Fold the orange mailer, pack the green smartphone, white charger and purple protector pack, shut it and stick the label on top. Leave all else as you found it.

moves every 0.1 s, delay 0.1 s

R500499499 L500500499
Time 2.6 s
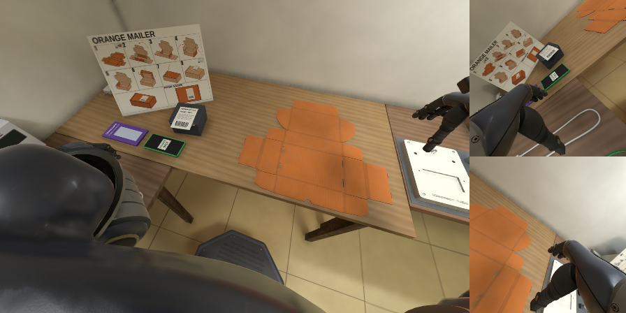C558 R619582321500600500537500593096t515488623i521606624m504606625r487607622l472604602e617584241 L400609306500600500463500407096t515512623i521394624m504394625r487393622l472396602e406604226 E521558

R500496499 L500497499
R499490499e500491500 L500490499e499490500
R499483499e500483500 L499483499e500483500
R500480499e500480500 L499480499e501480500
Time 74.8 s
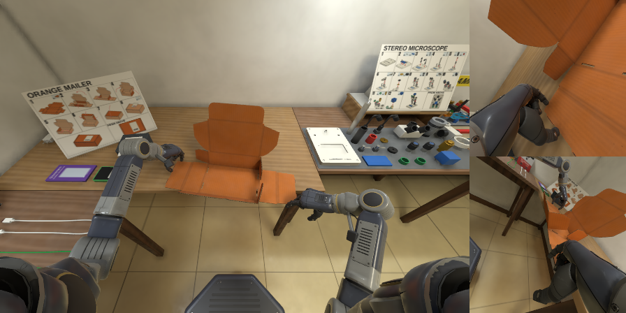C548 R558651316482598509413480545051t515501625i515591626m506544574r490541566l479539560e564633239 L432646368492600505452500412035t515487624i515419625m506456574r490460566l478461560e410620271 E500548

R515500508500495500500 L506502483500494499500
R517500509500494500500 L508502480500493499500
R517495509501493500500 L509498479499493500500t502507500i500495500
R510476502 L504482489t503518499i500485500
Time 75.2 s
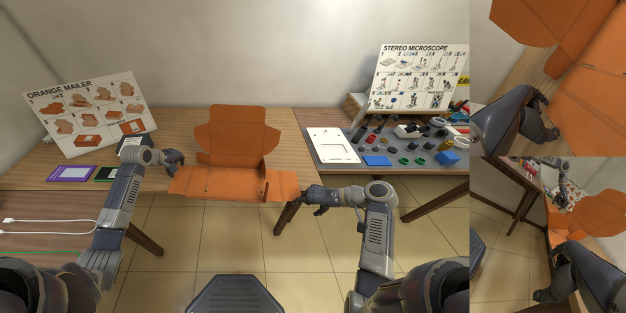C548 R566651320481598508409479536051t515501625i515591626m506544574r490541566l479539560e576629244 L436646359492600504462500408036t516488625i516418625m506456574r490460566l478461560e414625265 E500548

R499459496500498500500t500503500i500497500 L502468497t502526497i500481500
R484457503501497500500t500510500i500490500 L513470490499500501500t499517499
R473462514502495499500e520488520 L527481479498500503500t498507500i500492499e500498505
R468467521503493499500t500510500i500490500 L534488475498501503500
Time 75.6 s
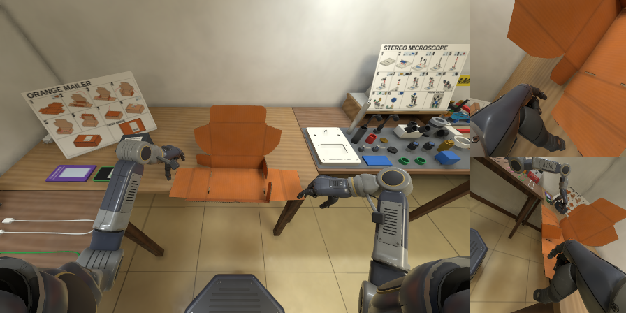C548 R563635322481598508408479532042t515507625i515585626m506544574r490541566l479539560e583625249 L440635356491600503463499407069t516511623i515399625m506456574r490460566l478461560e413623268 E500548

R467470523503493500500t500509500i500490500 L535490475498501503500t499498501i500499500
R465471523503493500500t500509500i500488500 L535490474497501503500
R463473523503493500500t500509500i500488500 L535490474497501503500
R459480521503493500500t500510499i500493499 L535490474498501503500
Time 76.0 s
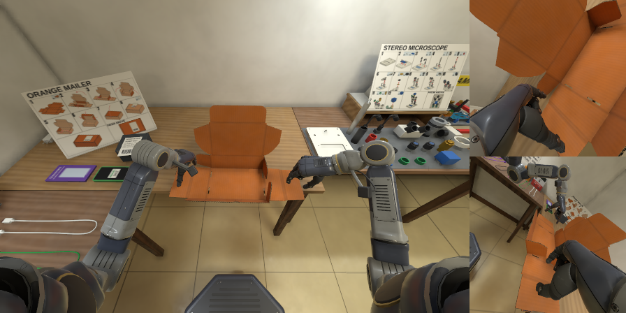C548 R548622332481598509404480520025t515518625i515572626m506543574r490541566l479539560e589618265 L455631344485599500462494408068t515510624i515398625m506456574r490460566l478461560e416624270 E500548

R455488518504493500500t500503499i500493499 L535491474498501503500
R452495516504494500500t501516496i502481494m500500498r500500498l500500498e492491526 L535491474497501503500
R451499515504494500500t500503500i500499500m500500501r500499500l501500500e490492525 L535490474497501503500
R451501514504493500500m500500501e486492525 L535490474498501503500
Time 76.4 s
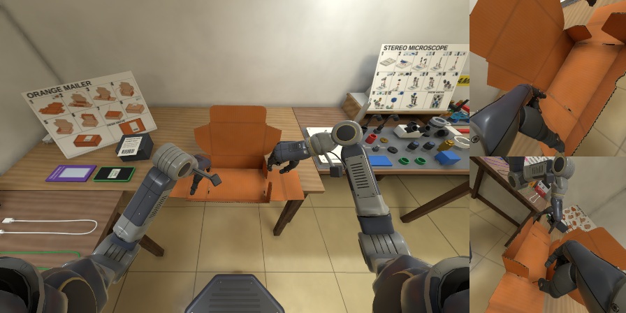C548 R525618342481597512402480508003t516532623i516556623m506543573r490540565l479539559e586613277 L472626332480598496461488409067t515509624i515398625m506456574r490460566l478461560e421622277 E500548

R456501512504494500500t500503500i500500501m500501500r501500500l501500500e485493523 L531492477498501502500
R474501507t499499501i499504501m500500499r500501500 L518495486499501501500
Rt500499501m499500500 L505498495
R500500499501500501500m500500501
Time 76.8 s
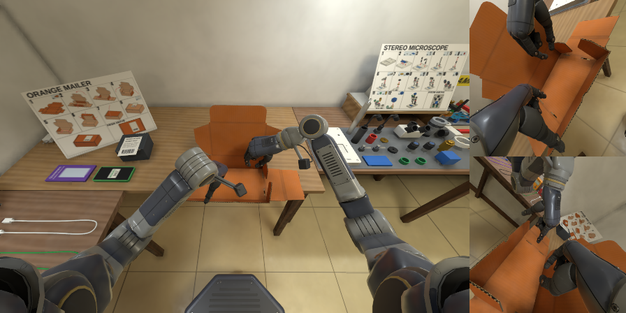C549 R513618345480597514402480502009t515530624i515563625m506544574r490540566l479539559e582611284 L480624325478597495460486409067t515509624i515398625m506456574r490460566l478461560e426620283 E500548

Rl500500501
hold
R500503500 L500501499499500500500
R497519502 L500506499497500500500
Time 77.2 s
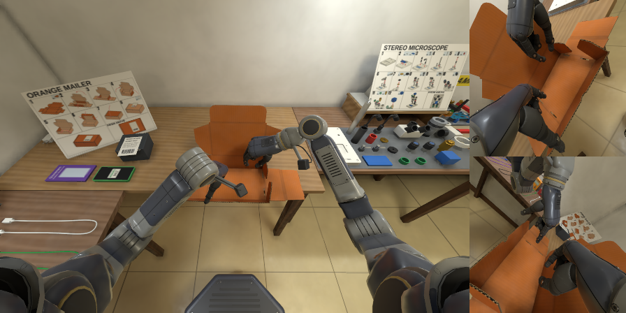C549 R513619346480597515402479502012t515528625i515565625m506544575r490541566l479539560e582612283 L480624325478597495460486409067t515509624i515398625m506456574r490460566l478461560e426620283 E500548

R494536503500501500500 L500511499496501500500
R494543504 L500514499495501500500
R494541504500501500500 L500514499495501500500
R495534503 L500513499495500500500
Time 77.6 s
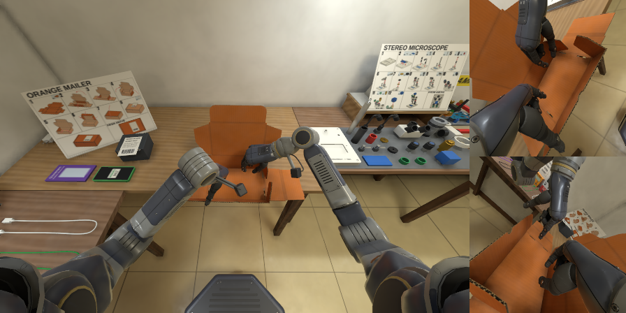C549 R511636348480597514402479503012t515528625i515565625m506544575r490541566l479539560e578618278 L481630325477597488459479411067t515509624i515398625m506456574r490460566l478461560e426621280 E500548

R496527501501501499500e496505493 L500513499495500500500e498501496
R498519500e499503495 L500514499496501500500e497501496
R500513500 L500514499496501500500
R500510499 L500513499495501500500
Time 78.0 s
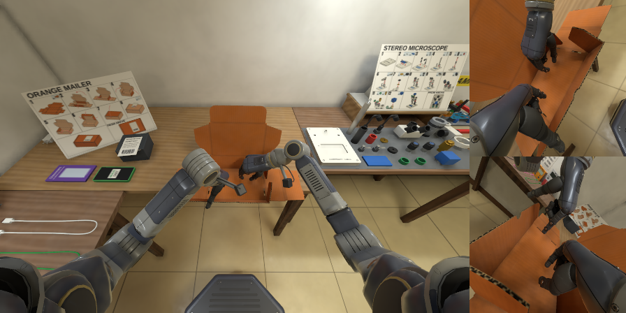C548 R510644349480597515402480504011t515529625i515565625m506544575r490541566l479539560e576620276 L481636325477595481458473413067t515509624i515398625m506456574r490460566l478461560e425622279 E500548

R500512499t500499500 L500512500495500500500
R499512499 L500508505
Rt501496501 L500503509
R497511500t501495501 L500500511
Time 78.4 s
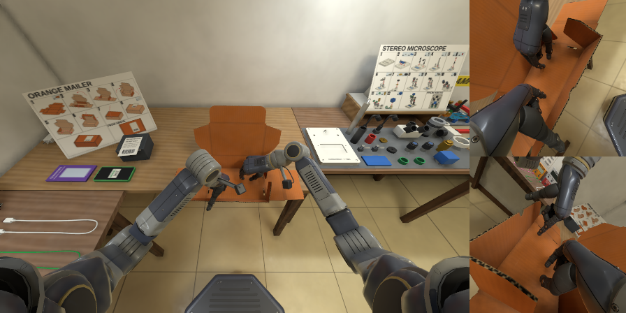C548 R510645349481597516402480504008t514532623i515565625m506544575r490541566l479539560e576620277 L481640327477594477459469415067t515509624i515398625m506456574r490460566l478461560e426622280 E500548

Rt501494502 L500499511
Rt501493502 L499499511
L499500511
Rt501492502 L499500511t499496501
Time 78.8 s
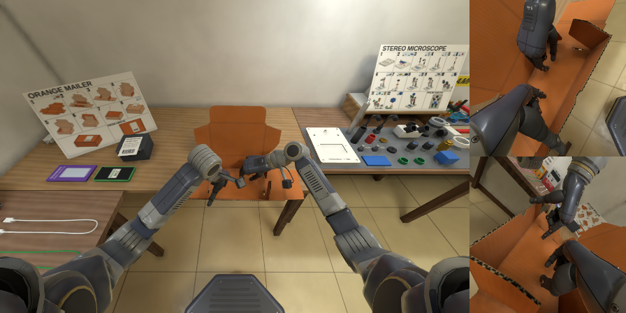C548 R510645350481597516402480504009t515531623i515565625m506544575r490541566l479539560e576620277 L481639331477594477459469415072t516514622i515398625m506456574r490460566l478461560e426621283 E500548

L499501511t499494502
Rt501491503 L499504507497501500500t498491503
L499507503494501500500t498489504
Rt502491503 L499508502493500500500t497487504
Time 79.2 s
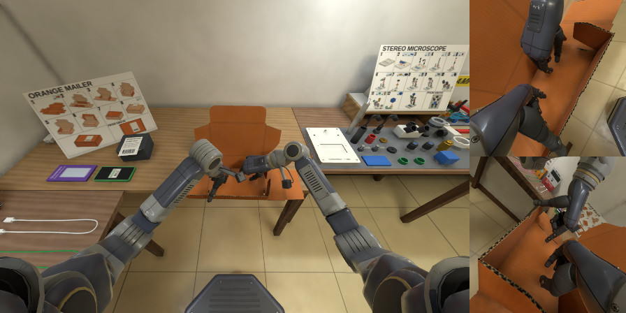C548 R510645350481597516402480504009t514530624i515565625m506544575r490541566l479539560e576620277 L481640334476593473458465416074t517516622i515398625m506456574r490460566l478461560e427619286 E500548

Rt502490502 L499508502492500499500t497486504
Rt502490502 L499509502492500499500t497485504
Rt502489502 L499509501494500500500t497483504
L498510500496500500500t499489503i500505501m500500499r500500499l500500499
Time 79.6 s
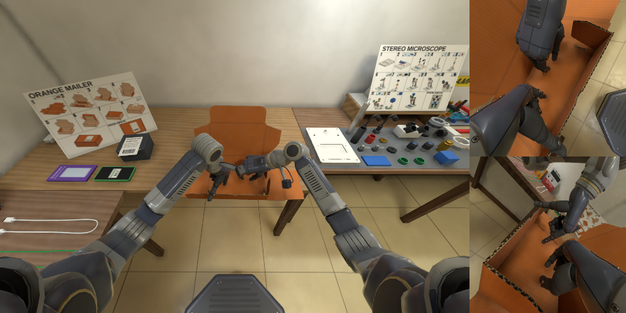C548 R510645350481597516402480504010t514530624i515565625m506544575r490541566l479539560e576620278 L481640334477590463458457420071t515514623i515398625m506456574r490460566l478461560e428617289 E500548

Rt503489502 Li501508502m500500497r500500498l501500498
L498511499497500501500r500500497l501500497
Rt503488502 Lt500491502i501508502m500500497r500500497
Lt500493502i501505501m500500497r500500497l501500497
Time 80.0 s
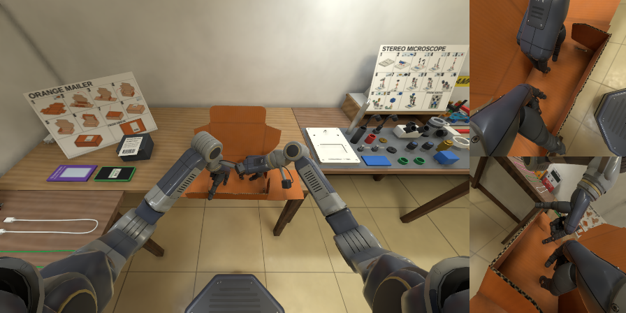C548 R510645350481597516402480504010t514530624i515565625m506544575r490541566l479539560e576620278 L481640335478590463458457420069t515512623i515400625m506456571r490460563l479461557e428617289 E500548

R499507500 Lt500495502i501503501m500500497r500500497
R499487499t503488503 Lt500496501i501501500r500499498l500499498
R501465498499500501500t504482502i500505500 Lt500496501l500499500
R505451497499501502500t501486499i500514500 Lt499491503i500502501m500500501r500499501
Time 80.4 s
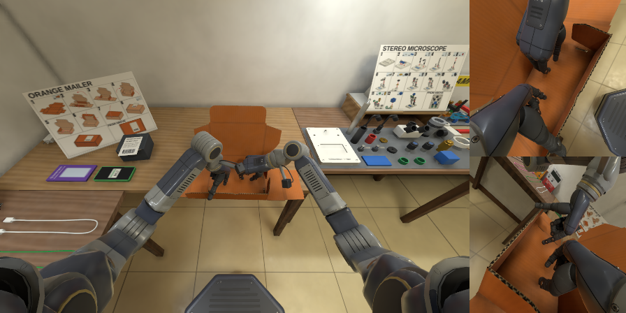C548 R510641349481597515402480504020t517520626i515565625m506544575r490541566l479539560e577618279 L482640334478590463458457420074t516518621i515401626m506456568r490460561l479460555e428617288 E500548

R514454496499503502500t498486498i500521500e513488506 Li500501501r500499500
R531471496498508504500t498488498i500521500e515497491 Lt499491503i500500501
R546489496497511505500t498492499e514507477 Lr499500500
R552497495497512505500e511510473 Lt499489503i500505501
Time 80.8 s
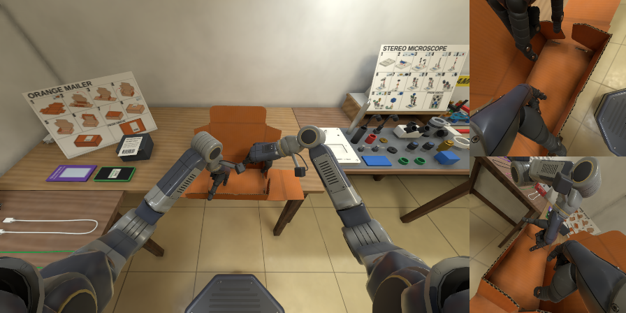C548 R523625347477596515404475515050t516503624i515590626m506544575r490541566l479539560e583617275 L482640334478590463457457420071t516514622i515401626m506456569r490459561l479460555e428617288 E500548

R552498496497513505500e509508474 Lt499489503m500500499
R552498496497513505500i500501500 Li501506502m500500497r500499498l500500498
R552498497497512505500 Lt500492502i501504501
R551499500496513505500 Lt500494502i501502501r500499498
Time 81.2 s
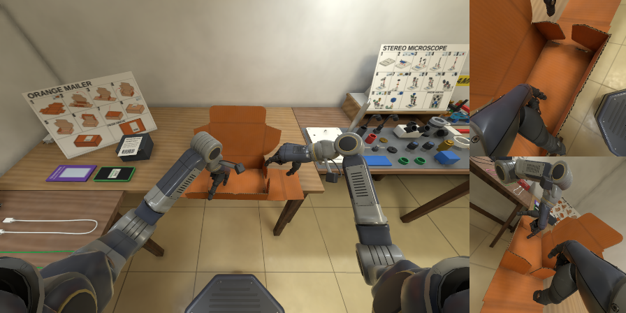C548 R543624345473595516410469532052t515501624i515592626m506544575r490541566l479539560e586620265 L481640334478590463458457420069t515513623i515402626m506456568r490459560l479460555e428617288 E500548

R545498508496513505500 Lt500495501i501501500
R527497526495511507500 Lt500496501i501500500m500500501r500500501l500500501
R508497544495508509500 Lt500496501i501499500m500500502r500501502l500500502
R497498552495507509500e506479534 Li500499500m500500503r500501503
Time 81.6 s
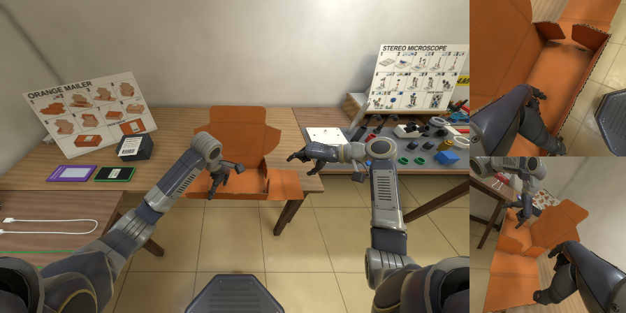C548 R559623352466593515421463549052t515501624i515592626m506544575r490541566l479539560e589617269 L481640334478591464458458420069t516513622i515401626m506456567r490458560l478460554e427617288 E500548

R491498548496507508500 Lt499498501m500500503l501501502
R479498529 L497510496i500498499m500500503r500500502l501501502
R467499510500501501500 Lr500500502
R462499501 Li501497499m500500502
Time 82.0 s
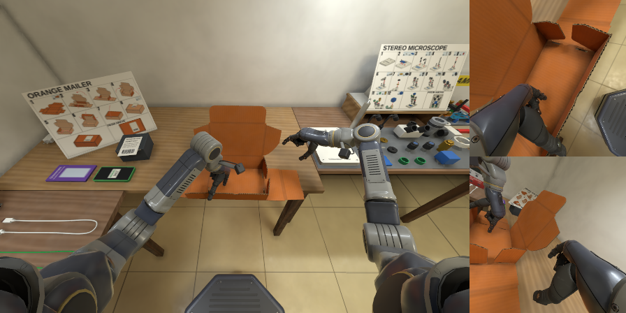C548 R551622368458590513429458556052t515501624i515592626m506544575r490541566l479539560e587612278 L481640334478590463458457420072t516517621i514402626m506456571r490459563l479461557e427617288 E500548

R465500498 Lt500490503i501501500l500500501
R476499491 Lt499488504i502504501m500500499r500500499l500500499
R487499483 Lm500500498r500500498
R494498479 Lm500500497l500499498
